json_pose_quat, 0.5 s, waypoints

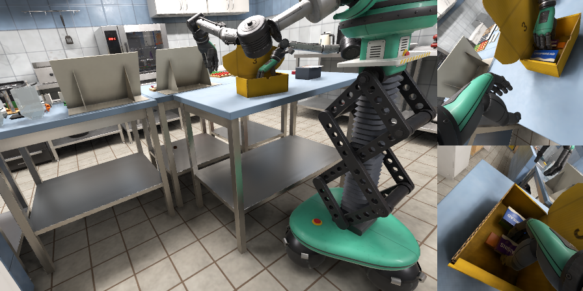R 482 67 889, 1 -1 -100, 31 95 0, 37, tips 14 18 124, 21 70 125, 4 71 125, -13 70 122, -28 67 109. L 541 366 1014, 0 -1 -100, -62 78 -1, 56, tips 15 -11 125, 21 -82 125, 4 -82 125, -13 -83 122, -28 -85 109. Base. Camera -406 992 1117, 77 -50 -40, -58 -81 -9
{"right": {"position": [0.482, 0.067, 0.889], "rotation": [0.006, 0.157, 0.988, -0.002], "gripper": 0.037, "thumb": [0.014, 0.018, 0.124], "index": [0.021, 0.070, 0.125], "middle": [0.004, 0.071, 0.125], "ring": [-0.013, 0.070, 0.122], "little": [-0.028, 0.067, 0.109]}, "left": {"position": [0.541, 0.366, 1.014], "rotation": [0.001, -0.330, 0.944, -0.003], "gripper": 0.056, "thumb": [0.015, -0.011, 0.125], "index": [0.021, -0.082, 0.125], "middle": [0.004, -0.082, 0.125], "ring": [-0.013, -0.083, 0.122], "little": [-0.028, -0.085, 0.109]}, "base": [0.000, 0.000, 0.000]}

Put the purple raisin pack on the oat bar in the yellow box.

{"right": {"position": [0.482, 0.066, 0.889], "rotation": [0.005, 0.158, 0.987, -0.003], "gripper": 0.051, "thumb": [0.014, 0.011, 0.125], "index": [0.021, 0.080, 0.125], "middle": [0.004, 0.080, 0.125], "ring": [-0.013, 0.081, 0.122], "little": [-0.028, 0.079, 0.109]}, "left": {"middle": [0.004, -0.083, 0.125]}}
